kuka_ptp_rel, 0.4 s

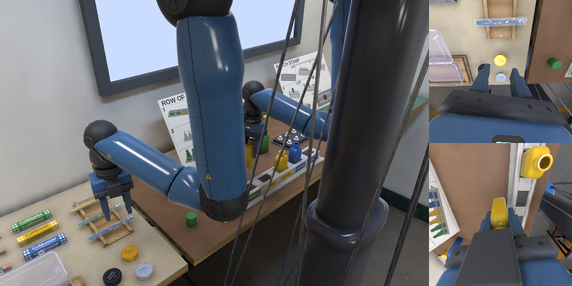R joints -5 -17 119 0 -102 84, 327 -194 124, 0 0 -100, -98 -18 0, 34. L joints 20 -13 120 0 -107 147, 334 308 149, 0 0 -100, -22 -97 0, 45. Torso joints 831. Base. Camera -325 531 710, 66 -57 -49, -66 -75 -2

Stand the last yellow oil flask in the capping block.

R: PTP_REL {A1 0.65, A2 -9.69, A3 5.24, A4 0.08, A5 4.71, A6 8.84}
R: GRIP(24.1)
